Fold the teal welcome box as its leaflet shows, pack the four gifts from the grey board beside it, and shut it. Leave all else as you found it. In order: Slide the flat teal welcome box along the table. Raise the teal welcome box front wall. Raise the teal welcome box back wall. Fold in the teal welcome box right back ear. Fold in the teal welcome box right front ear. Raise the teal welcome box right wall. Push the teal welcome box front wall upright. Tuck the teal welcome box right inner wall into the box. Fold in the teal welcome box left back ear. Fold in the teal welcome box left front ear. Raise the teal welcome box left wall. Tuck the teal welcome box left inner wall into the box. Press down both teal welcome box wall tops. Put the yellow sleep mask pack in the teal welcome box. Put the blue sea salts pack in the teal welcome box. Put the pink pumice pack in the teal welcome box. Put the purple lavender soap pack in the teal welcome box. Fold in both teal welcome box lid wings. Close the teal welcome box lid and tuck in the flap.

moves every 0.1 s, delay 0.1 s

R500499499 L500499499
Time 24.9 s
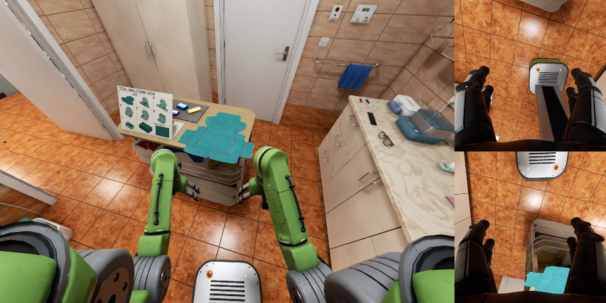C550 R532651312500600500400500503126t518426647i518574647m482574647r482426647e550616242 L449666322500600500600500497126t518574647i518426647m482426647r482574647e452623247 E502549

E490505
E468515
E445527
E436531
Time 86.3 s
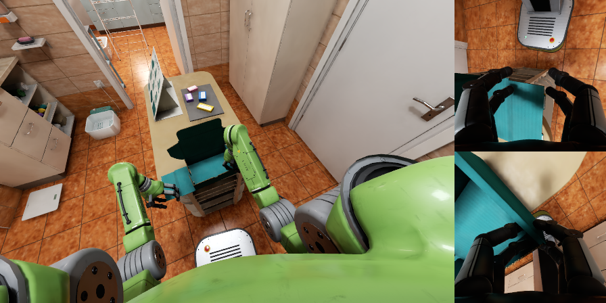C558 R509673335500600500596500473009t518487642i518512643m482514643r482492641e541624265 L436682297541590488414534462056t518536647i518464646m482464647r482536646e447625237 E486557

Ri498473484m498472484r498522487 L513459512498499505500
Ri498473484m498472484r498522487 L514455517498500509500
Ri498473484m498472484r498522487 L520457522501499513500
Ri498472484m498472484r498522488e500499500 L526461525505498515500r500498500e506489508
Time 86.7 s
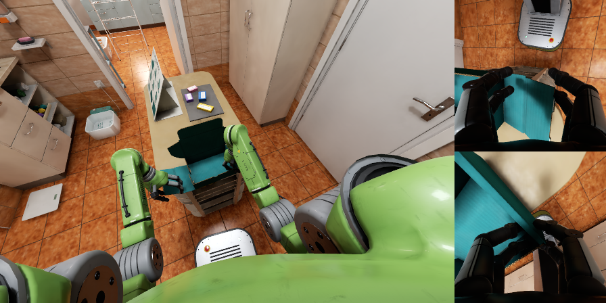C558 R509673335500600500596500473009t518487642i518512643m482514643r482492641e541624265 L442665303532594486411524460056t518536647i518464646m482464647r482538646e447614240 E486557

Ri498472483m498472484r498522487e500498500 L532468527506498515500r500497500e507497510
Ri498472483m498472484r498522487 L536475528507499515500
Ri498472483m498472484r498522487 L539483529507499514500r500496500
Ri498472483m498472484r498523487 L538489527506499513500r500496500
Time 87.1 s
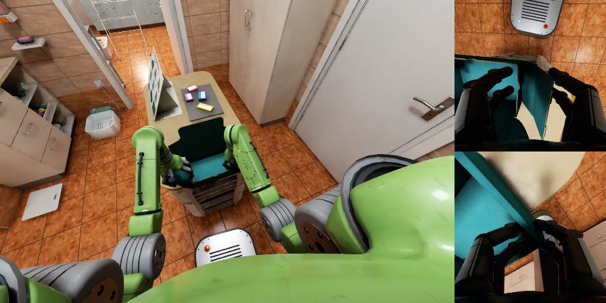C558 R509673335500600500596500472008t519487642i518512643m482513643r482491641e540623266 L455653315509599495409507459057t519536647i518464646m482464647r482537647e451613246 E486557

Ri498473484m498473484r498523487 L524495517504500508500r500498500
Ri498473484m498472484r498523487 Lt500499500r500500499
Ri498473484m498472484r498523487 Lr500501500
Ri498473484m498472484r498523487 Lt500499500
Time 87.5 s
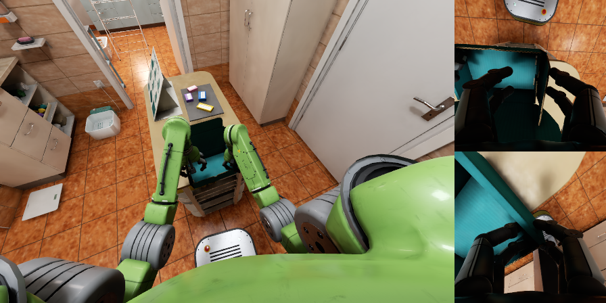C558 R509673334500600500596500473008t519487642i518512643m482514643r482491641e540623265 L462651321499600500409499459057t519537647i518464646m482464647r482535646e453613249 E486557

Ri498473484m498472484r498523487
Ri498473484m498472484r498523487 Lt500498500
Ri498473484m498472484r498523487 L486500494501500496500
Ri498473484m498472484r498523487 L464501485504500491500
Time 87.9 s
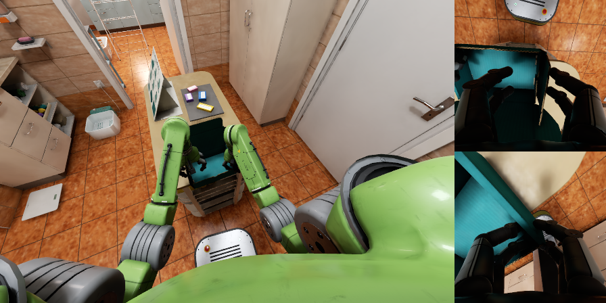C558 R509673335500600500596500473008t519487642i518512643m482514643r482491641e540623265 L462651321500600500409500459057t519536647i518464646m482464647r482536647e452613248 E486557

Ri498473484m498472484r498523487 L448499482505500490500
Ri498473484m498472484r498523487e500499500 L443495484504500492500t500499499e488505487
Ri498473484m498472484r498523487 L443493488503500494500
Ri498473484m498472484r498523487 L444495490502500496500t500501500
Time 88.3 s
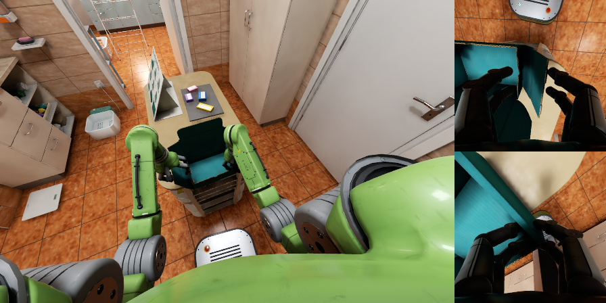C558 R509673335500600500596500473008t518487642i518512643m482514643r482492641e541623266 L441650316514599506410515460055t519535646i518464646m482464647r482536647e447616241 E486557

Ri498473484m498472484r498523487 L447501488501500497500
Ri498473484m498472484r498523487 L451509485501500497500
Ri498473484m498472484r498523487 L464524486502500495500
Ri498473484m498472484r498523487 L481540492504500492500
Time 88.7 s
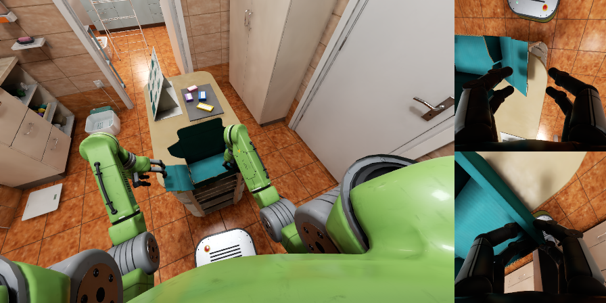C558 R509673334500600500596500473008t518487642i518512643m482514643r482492641e541623265 L420652310520597509411522460056t519536647i518464646m482464647r482536647e443617241 E486557

Ri498473484m498472484r498523487 L502538500504500492500e501518495
Ri498473484m498472484r498523487e499504501 L521521508503500494500e502504496
Ri498473484m498472484r498523487e499504501 L531500513502500497500e506500498
Ri498472483m498472483r498522487 L535488513i500492502m500496501
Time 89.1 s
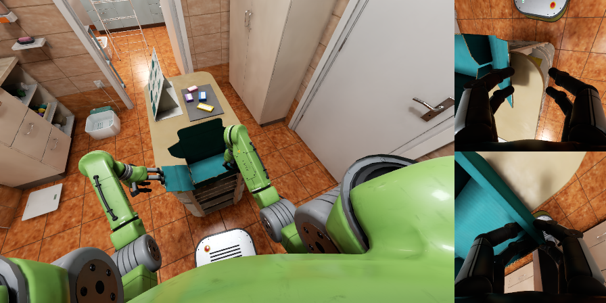C558 R510673335500600500596500473009t518487642i518512643m482514643r482492641e541624266 L422664312531594513414534462046t519536647i518474644m482471645r482536647e444621240 E486557

Ri498472483m498472483r498522487 L536483514i500486504
Ri498472483m498472483r498522487 L536483514i500485504
Ri498473484m498472484r498522487 L534486514i500497501
Ri498473484m498472484r498522487 L533491514
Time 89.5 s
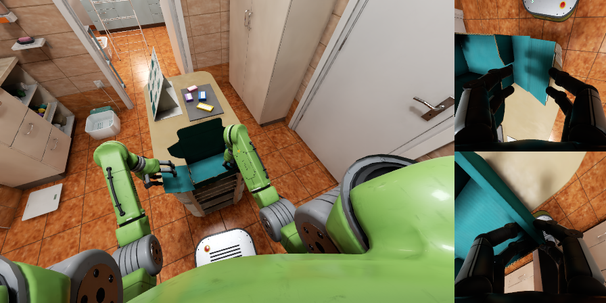C558 R509673335500600500596500473009t518487642i518512643m482514643r482492641e540623265 L436657318531594514414534462059t519536647i518461647m482464647r482536647e446619241 E486557

Ri498473484m498472484r498522487 L532497513i500503499
Ri498473484m498472484r498522487 L529503512
Ri498473484m498472484r498522487 L525509510
Ri498473484m498472484r498522487 L522513508
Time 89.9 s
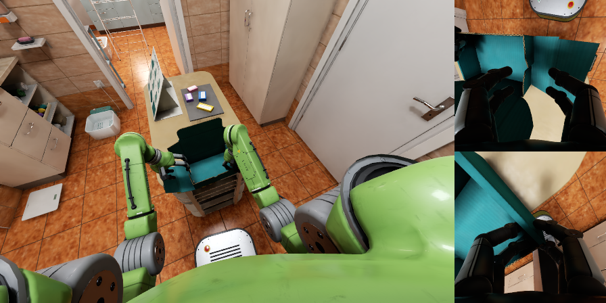C558 R509673335500600500596500473009t518487642i518512643m482514643r482492641e540623265 L449657323531594513414534462057t519536647i518464647m482464647r482536647e447620243 E486557

Ri498473484m498472484r498522487 L519515507
Ri498473484m498472484r498522487 L516516506
Ri498473484m498472484r498522487 L514514505500500502500
Ri498473484m498472484r498522487 L511512504498500506500
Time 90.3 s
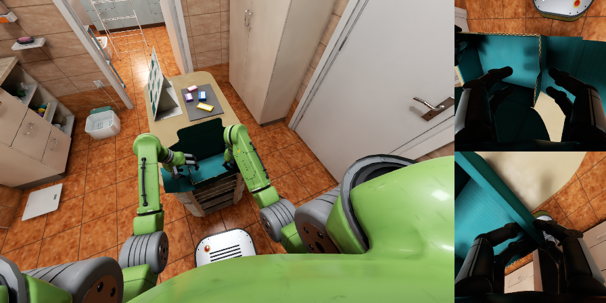C558 R509673334500600500596500473009t518487642i518512643m482514643r482492641e540623265 L457664327531594513414533462057t519536647i518464647m482464647r482536647e448623244 E486557

Ri498473484m498472484r498522487 L508510502496500510500
Ri498473484m498472484r498522487 L505507501494499514500
Ri498473484m498472484r498522487 L504506500493500517500
Ri498473484m498472484r498522487 L503505501493500517500
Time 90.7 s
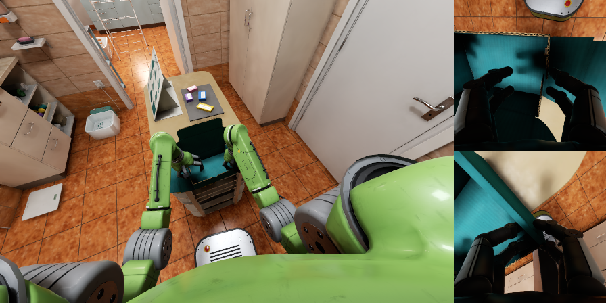C558 R509673334500600500596500473009t518487642i518512643m482514643r482492641e540623265 L459668328515599506410516459057t519536647i518464647m482464647r482536647e451622249 E486557

Ri498473484m498472484r498522487 L502503500494500513500
Ri498473483m498472483r498522487
Ri498473483m498472483r498522487
Ri498473484m498472484r498522487
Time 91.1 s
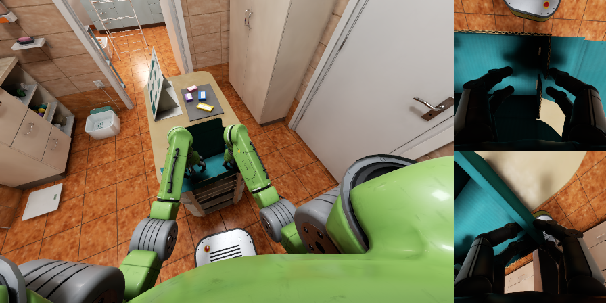C558 R509673334500600500596500473009t518487642i518512643m482514643r482492641e540623265 L459670328500600499409500459057t519536647i518464647m482464647r482536647e452620252 E486557

Ri498473484m498472484r498522487 Li500501500m500501500r500499500
Ri498473484m498472484r498522487 L499503499500500501500t500495500i500505500m500505500r500495500
Ri498473484m498472484r498522487 L498508498
Ri498473484m498472484r498522487 L498511498499500502500t500495500i500505500m500505500r500495500
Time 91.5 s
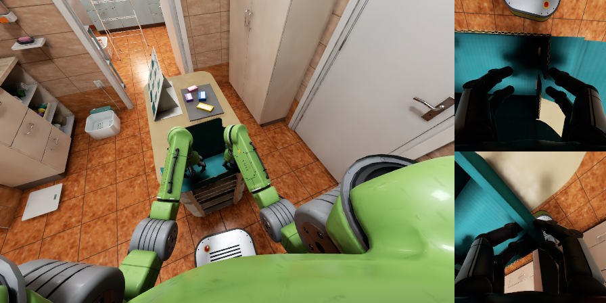C558 R509673334500600500596500473009t518487642i518512643m482514643r482492641e540623265 L459670328499600499409499459052t519534647i518466647m482466647r482534647e453621252 E486557

Ri498473484m498472484r498522487 L498512498499500502500t500495499i500507499m500507499r500493499
Ri498473484m498472484r498522487 L498511498499500503500t500487497i500519495m500519495r500481495
Ri498473484m498472484r498522487 L498510497499500503500t500495500i500504500m500505500r500496500
Ri498473483m498472483r498522487 L498508498499500503500t500492499i500511498m500511498r500489498
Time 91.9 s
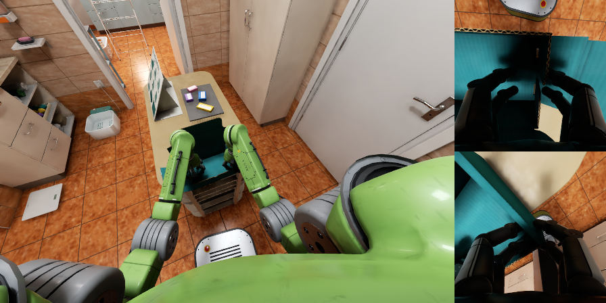C558 R509673334500600500596500473009t518487642i518512643m482514643r482492641e540623265 L458675327496600497409495459030t519524645i518479644m482479645r482522644e453622253 E486557

Ri498473483m498472483r498522487 L499507499499500503500t500503501i500496502m500496502r500504502
Ri498473484m498472484r498522487 L498506499500500501500t500497501i500501501m500501501r500499501
Ri498473484m498472484r498522487 L497504498502500497500t500495499i500506499m500507499r500493499
Ri498473484m498472484r498522487 L496503496503500494500t500482494i500525490m500525490r500475490
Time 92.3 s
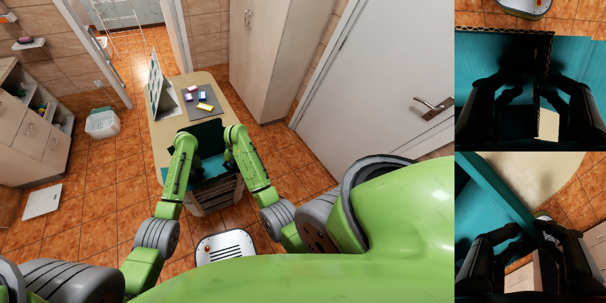C558 R509673334500600500596500473009t518487642i518512643m482514643r482492641e540623265 L457679327494600496409493459028t519522646i518479646m482479646r482521646e453624252 E486557

Ri498473483m498472483r498522487 L496502497503500493500t500499501i500500501m500500501r500500501
Ri498473483m498472483r498522487 L496501497504500493500t500500502i500498503m500498503r500501503
Ri498473483m498472483r498522487 L496499497504500492500t500504502i500494504m500496503r500504503
Ri498473484m498472484r498522487 L496499497504500490500t500487495i500518492m500519492r500482492
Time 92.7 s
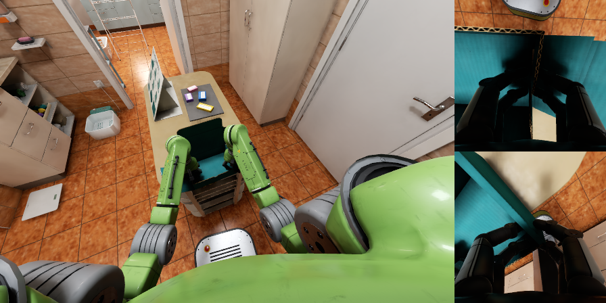C558 R509673334500600500596500473009t518487642i518512643m482514643r482492641e540623265 L456680326504600502409504459015t519516646i518486646m482486646r482514646e451625248 E486557

Ri498473484m498472484r498522487 L495499498505500490500t500476488i500534480m500534480r500466480
Ri498473484m498472484r498522487 L496500498504500493500t500499502i500500502m500500502r500500502
Ri498473483m498472483r498522487 L498499498t500501501i500499501m500502500r500498500
Ri498473484m498472484r498522487 L499498498500500499500t500490495i500516492m500519490r500483491
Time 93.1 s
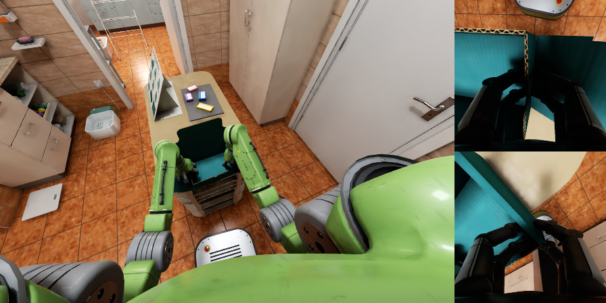C558 R509673335500600500596500473009t518487642i518512643m482514643r482492641e541623265 L454679326515599507410517460000t519510645i518494644m482492645r482508644e449626245 E486557

Ri498473484m498472484r498522487 Lt500478486i500531478m500534476r500468478
Ri498473483m498472483r498522487 L500499500498500504500t500477486i500532477m500535475r500466477
Ri498473483m498472483r498522487 L502500500495500511500
Ri498473483m498472483r498522487 L503500500494500515500i500531478r500468478
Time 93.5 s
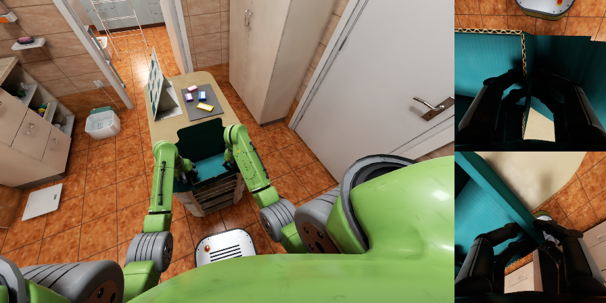C558 R509673335500600500596500473008t518487642i518512643m482514643r482492641e541623265 L454679326512599505409513460000t519508643i518496643m482494644r482506643e450626247 E486557

Ri498473483m498472483r498522487 L503500500493500516500
Ri498473484m498472484r498522487 L502500500495500512500
Ri498473484m498472484r498522487 L501500499497500506500
Ri498473484m498472484r498522487
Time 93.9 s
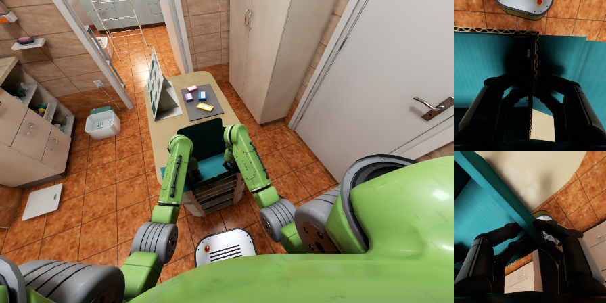C558 R509673334500600500596500473009t518487642i518512643m482514643r482492641e540623265 L454680326492600497409492459000t519509644i518496642m482494643r482507643e452624251 E486557

Ri498473484m498472484r498522487 L500499499500500500500
Ri498473483m498472483r498522487 Lt500479488i500528481m500531479r500468479
Ri498473483m498472483r498522487 Lt500489495i500515492m500517491r500483491
Ri498473484m498472484r498522487 L500500499t500501500i500501500m500501500r500499500
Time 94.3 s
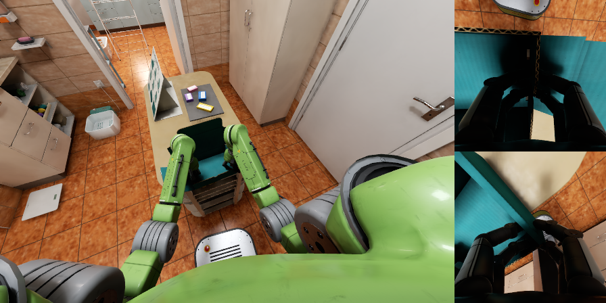C558 R509673334500600500596500473009t518487642i518512643m482514643r482492641e541623265 L455679326492600496409491459000t519509644i518496642m482494643r482507644e453624251 E486557

Ri498473484m498472484r498522487 Li500499500m500499500r500501500
Ri498473484m498472484r498522487 Lt500501500i500498500m500499500r500501500
Ri498473484m498472484r498522487 Lt500501500i500498500m500498500r500501500
Ri498473484m498472484r498522487 Lt500502500i500497500m500497500r500502500
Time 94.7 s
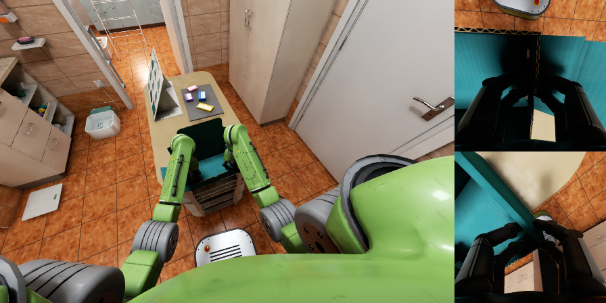C558 R509673334500600500596500473009t518487642i518512643m482514643r482492641e540623265 L454680326492600496409491459002t519512644i518494643m482492644r482509644e452624252 E486557

Ri498473484m498472484r498522487 Lt500507501i500490502m500491501r500508501
Ri498473484m498472484r498522487 Lt500507501i500489503m500490502r500509501
Ri498473484m498472484r498522487 Lt500505502i500490503r500508502
Ri498473484m498472484r498522487 Li500494502m500495502
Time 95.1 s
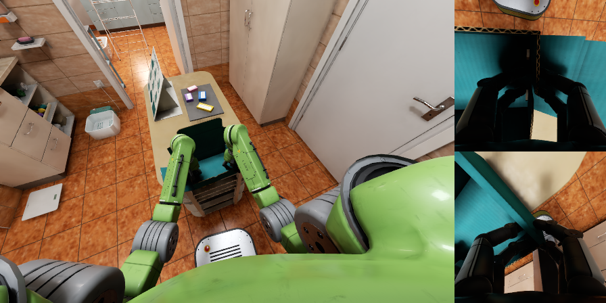C558 R509673334500600500596500473009t518487642i518512643m482514643r482492641e540623265 L454680326492600496409491459019t519518646i518484645m482483645r482517646e452624251 E486557

Ri498473484m498472484r498522487 L500495499t500501501
Ri498473484m498472484r498522487 L500489499501500499500t500502501i500498501
Ri498473484m498472484r498522487 L499478499501500497500t500507500i500493500m500493500r500507500
Ri498473484m498472484r498522487e500499500 L499468500502500496500t500512500i500488500m500488500r500512500e498492501
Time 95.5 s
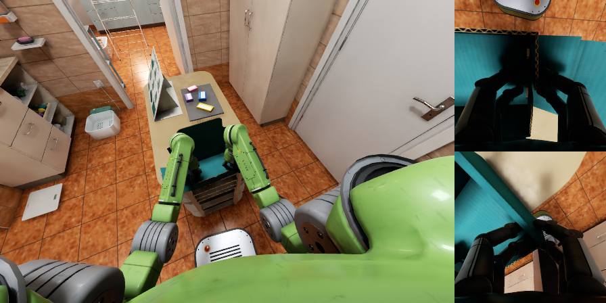C558 R509673334500600500596500473009t518487642i518512643m482514643r482492641e540623265 L454675326494600497409493459025t519521647i518480647m482480647r482520647e452622251 E486557

Ri498473484m498472484r498522487 L496463499502501495500t500515500i500484500m500485500r500516500e497490500
Ri498473484m498472484r498522487e500502501 L492464496502501494500
Ri498473484m498472484r498522487 L481469489501500491500m500493500
Ri498473484m498472484r498522487 L466477479501500487500
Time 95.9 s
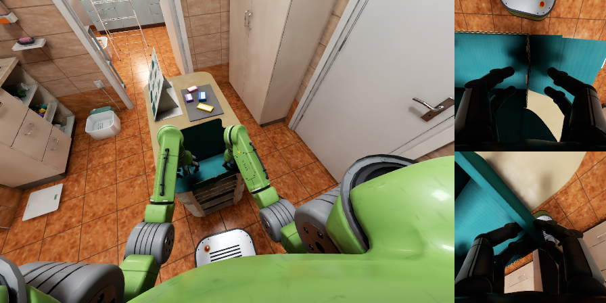C558 R509674334500600500596500473009t518487642i518512643m482514643r482492641e540625265 L451661324503600500408503460055t519535647i518465647m482465647r482535647e450618249 E486557

Ri498473484m498472484r498522487 L456485474501501485500
Ri498473484m498472484r498522487 L453492473502501484500
Ri498473484m498472484r498522487 L457505476502501485500
Ri498473484m498472484r498522487 L464519481503500486500
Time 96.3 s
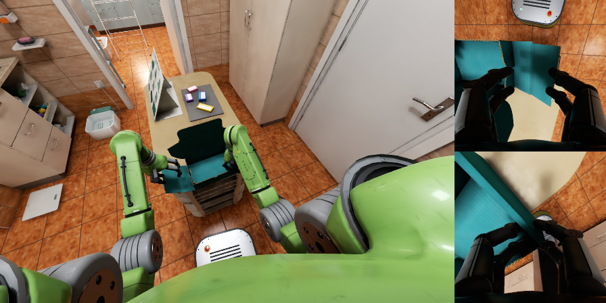C558 R509673335500600500596500473009t518487642i518512643m482514643r482492641e541625266 L433658314526597504411525462056t519536647i518464647m482464647r482536646e445616242 E486557

Ri498473484m498472484r498522487 L480526491502500490500
Ri498473484m498472484r498522487 L500523500
Ri498473484m498472484r498522487 L515515505499500501500
Ri498473484m498472484r498522487 L522505507499500504500
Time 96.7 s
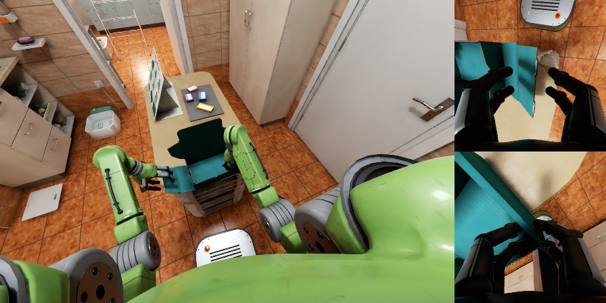C558 R509673334500600500596500473009t518487642i518512643m482514643r482492641e541625265 L431667313535594505414534462056t519536647i518464647m482464647r482536646e444620242 E486557

Ri498473484m498472484r498522487 L524492508499500506500e506501502
Ri498473484m498472484r498522487 L525480509499499508500e506496504
Ri498473484m498472484r498522487 L525474510499499510500
Ri498473484m498472484r498522487 L527474510498500511500
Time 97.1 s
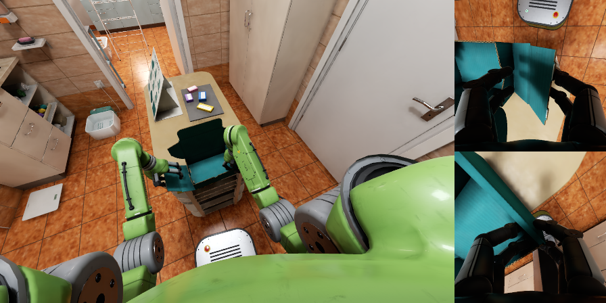C558 R509674335500600500596500473009t518487642i518512643m482514643r482492641e540625265 L440661317523597503411523461056t519536647i518464647m482464647r482536646e446619243 E486557

Ri498473484m498472484r498522487 L530478511498500511500
Ri498473484m498472484r498522487 L533481513499500510500
Ri498473484m498472484r498522487 L535486514499500510500
Ri498473483m498472483r498522487 L536491514499500510500
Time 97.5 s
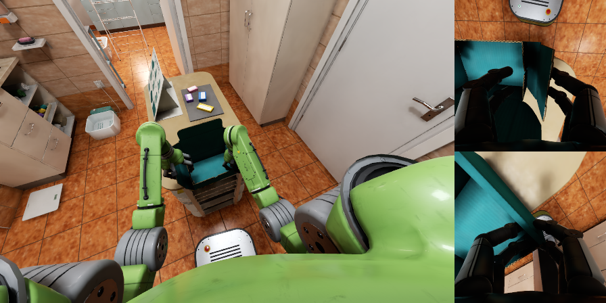C558 R509674335500600500596500473008t518487642i518512643m482514643r482492641e540625265 L453654323507600501408507460056t519536647i518464647m482464647r482536647e450613248 E486557

Ri498473483m498472483r498522487 L532495512499500507500
Ri498473484m498472484r499522487 L526498510500500504500
Ri498473484m498472484r499522487 L507500500501500499500
Ri498473484m498472484r499522487 L483500486503500495500
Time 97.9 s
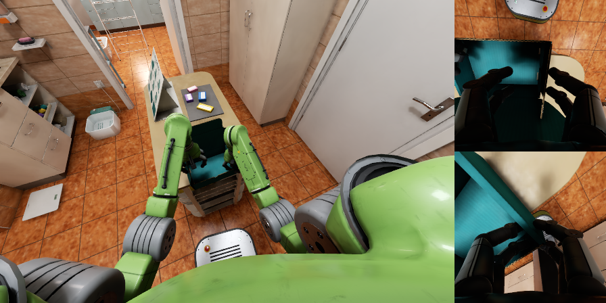C558 R509674334500600500596500473009t518487642i518512643m482514643r482492641e540625265 L463653326500600500408500460057t519536647i518464647m482464647r482537647e453611252 E486557

Ri499473484m499472484r499522487 L465500476503500492500e487511472
Ri499473484m499472484r499522487 L460500474503500491500t499499499
Ri499473484m499472484r499522487 L457498479503500493500t500499500
Ri499473484m499472484r499522487 L455493487502500495500
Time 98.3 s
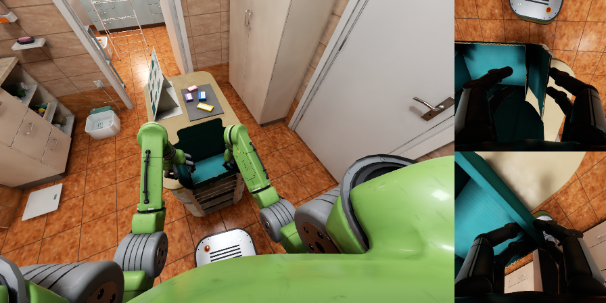C558 R509673335500600500596500473009t518487642i518512643m482514643r482492641e541624266 L448652318512599505409513461056t518536646i518464647m482464647r482537647e449614242 E486557

Ri499473484m499472484r499522487 L452493491501500496500
Ri499473484m499472484r499522487 L449495492501500497500
Ri499473484m499472484r499522487 L448499488501500498500
Ri499473484m499472483r499522487 L449504483501500498500
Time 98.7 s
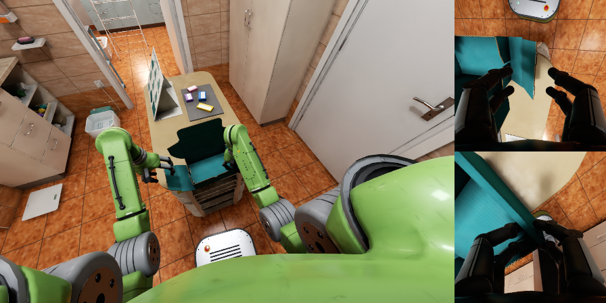C558 R509673334500600500596500473009t518487642i518512643m482514643r482492641e540624265 L426650314518598507410519461056t519535647i518464647m482464647r482537647e445612242 E486557

Ri499473484m499472483r499522487 L463506485501500498500
Ri499473484m499472483r499522487 L483503492
Ri499473484m499472484r499522487
Ri499473484m499472484r499522487
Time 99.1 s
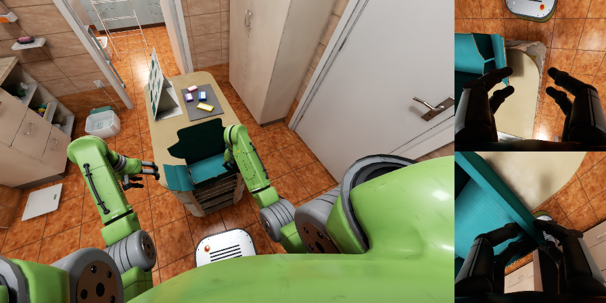C558 R509673335500600500596500473009t518487642i518512643m482514643r482492641e541624266 L417651310520598508410521461056t519535647i518464647m482464647r482537647e443613242 E486557

Ri499473484m499472484r499522487
Ri499473484m499472483r499522487
Ri499473484m499472483r499522487
Ri499473484m499472483r499522487
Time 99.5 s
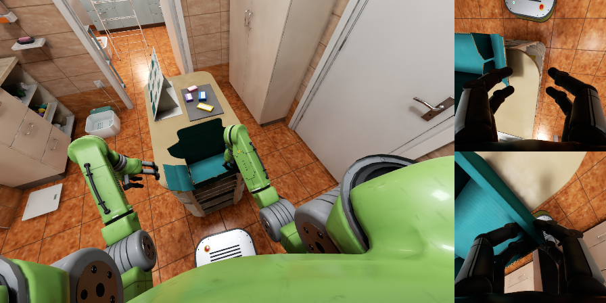C558 R509673335500600500596500473009t518487642i518512643m482514643r482492641e540624265 L417651310519598508410521461056t519535647i518464647m482464647r482537647e443613242 E486557

Ri499473484m499472483r499522487 Le500507501
Ri499473484m499472483r499522487
Ri499473484m499472483r499522487
Ri499473484m499472483r499522487
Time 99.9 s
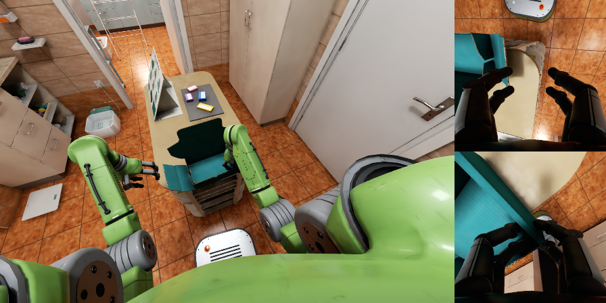C558 R509673335500600500596500473009t518487642i518512643m482514643r482492641e541624265 L417651310519598508410521461056t519535647i518464647m482464647r482537647e443614242 E486557

Ri499473484m499472483r499522487 L500503499501500499500
Ri499473484m499472483r499522487 L498520498504499492500
Ri499473484m499472483r499522487 L497536496506499486500
Ri499473484m499472483r499522487 L498541497507500485500
Ri499473484m499472483r499522487 L501534499506500489500
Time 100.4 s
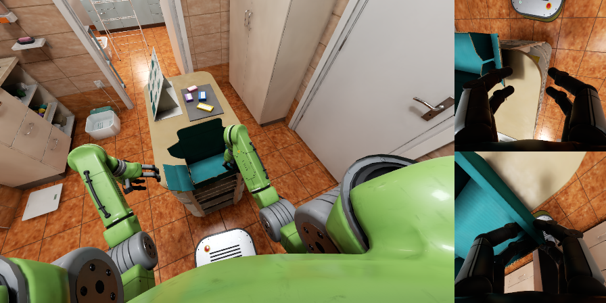C558 R509673335500600500596500473009t518487642i518512643m482514643r482492641e540624265 L416662310532594513414535462056t519535647i518464647m482464647r482537647e441621241 E486557

Ri499473484m499472483r499522487 L509521503503499494500
Ri499473484m499472483r499522487 L517506506501499498500
Rt501518491i499473484m499472483r499522487 L522491508500500501500
Ri499473484m499472483r499522487 L524482508499500504500
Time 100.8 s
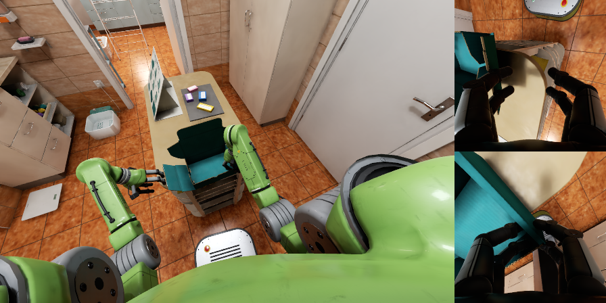C558 R509673334500600500596500473009t518487642i518512643m482514643r482492641e541624265 L421669312540590517418543463056t519535647i518464647m482464647r482537647e443623240 E486557

Ri499473484m499472483r499522487 L525478509498500505500
Ri499473484m499472483r499522487 L527477511498500505500
Ri499473484m499472483r499522487 L529479513498500504500
Ri499473484m499472483r499522487 L531483513499500503500
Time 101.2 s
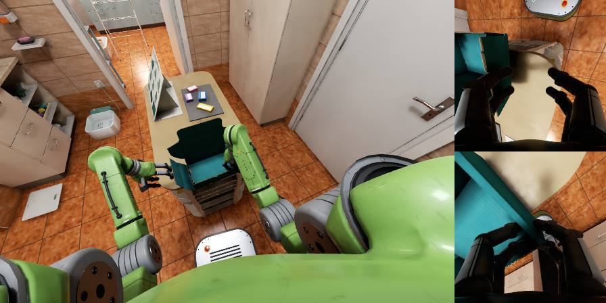C558 R509673335500600500596500473009t518487643i518512643m482514643r482492641e540624265 L432660316533593515415536462055t519535647i518464647m482464647r482537647e445619241 E486557

Ri499473484m499472483r499522487 L532489513
Rt501518490i499473484m499472483r499522487 L532494513
Ri499473484m499472483r499522487 L530501512
Ri499473484m499472483r499522487 L528507510
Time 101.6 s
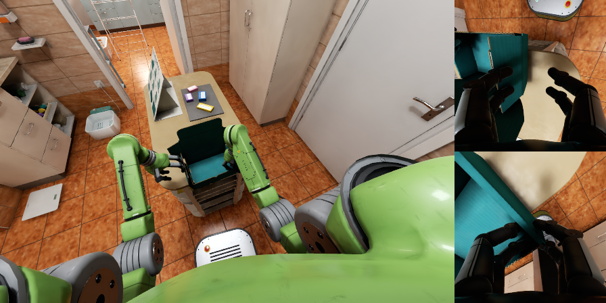C558 R509673335500600500596500473009t518487642i518512643m482514643r482492641e540624265 L445656322531594514414534462055t519535647i518465647m482464647r482537647e447618243 E486557

Ri499473484m499472483r499522487 L524512509
Ri499473484m499472483r499522487 L520514508
Ri499473484m499472483r499522487 L518515506
Ri499473484m499472483r499522487 L516516506500500500500i500497501
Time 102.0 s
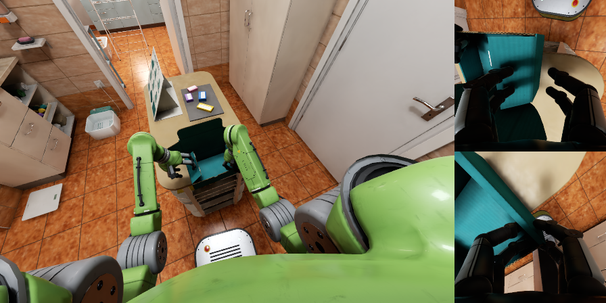C558 R509673335500600500596500473009t519487642i518512643m482514643r482492641e540624265 L454661326531594514414534462054t519535647i518466646m482465646r482537647e448621244 E486557

Ri499473484m499472483r499522487 L513515504498500504500
Ri499473484m499472483r499522487 L510512503497500508500
Ri499473484m499472483r499522487 L507509502495500512500i500498500m500498500
Ri499473484m499472483r499522487 L505507501493500516500
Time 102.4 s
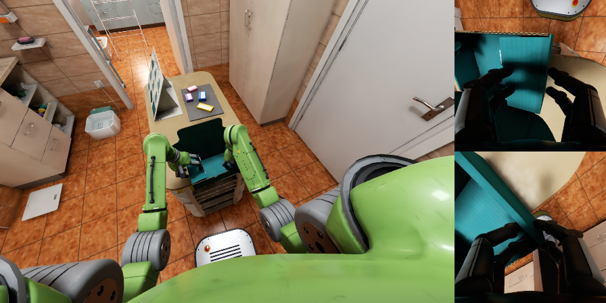C558 R509673335500600500596500473009t518487642i518512643m482514643r482492641e540624265 L459667328524597510412526461056t519536647i518463647m482465646r482537647e450622247 E486557

Ri499473484m499472483r499522487 L503506500492500518500i500500499
Ri499473484m499472483r499522487 L503505500493500516500i500501500
Ri499473484m499472483r499522487 L502502500496500509500
Ri499473484m499472483r499522487 L500501499499500503500i500501500m500500501
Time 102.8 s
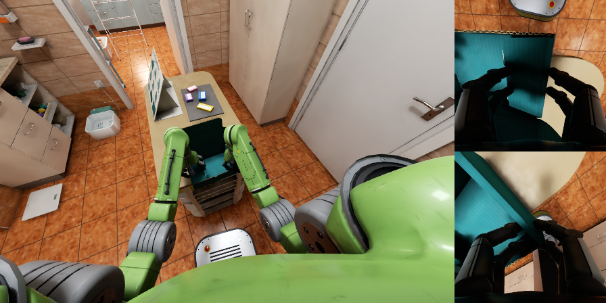C558 R509673334500600500596500473009t518487642i518512643m482514643r482492641e540624265 L460670329501600500409501459057t519536647i518463647m482463646r482537647e452620253 E486557

Ri499473484m499472483r499522487
Ri499473484m499472483r499522487
Ri499473484m499472483r499522487 L500499499
Ri499473484m499472483r499522487 Lt500499500
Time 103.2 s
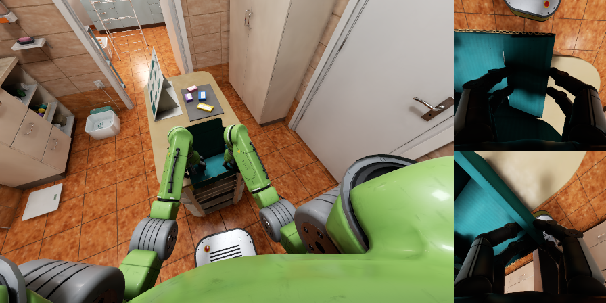C558 R509673334500600500596500473009t518487642i518512643m482514643r482492641e540624265 L460670329500600500409500459056t519536647i518464647m482463647r482537647e453620253 E486557

Ri499473484m499472483r499522487 L500503499500500501500t500495500i500505500m500505500r500495500
Ri499473484m499472483r499522487 L498508498500500502500
Ri499473484m499472483r499522487 L497511498499500502500t500500499i500505500m500505500r500495500
Ri499473484m499472483r499522487 L497513498499500502500t500499499i500501500m500502499r500499500
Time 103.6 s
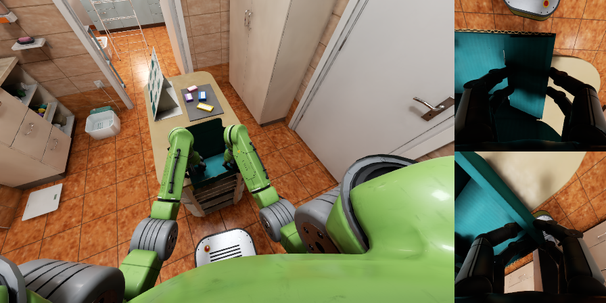C558 R509673334500600500596500473009t518487642i518512643m482514643r482492641e540624265 L459672328499600500409499459051t519533647i518467647m482465647r482533647e453621253 E486557

Ri499473484m499472483r499522487 L497512498499500503500t500490498i500513497m500514497r500487497
Ri499473484m499472483r499522487 L498510497499500503500t500493499i500508498m500508498r500492498
Ri499473484m499472483r499522487 L499509498499500503500t500493500i500508499m500508499r500493499
Ri499473484m499472483r499522487 L499509498499500503500t500495499i500505499m500505499r500494499
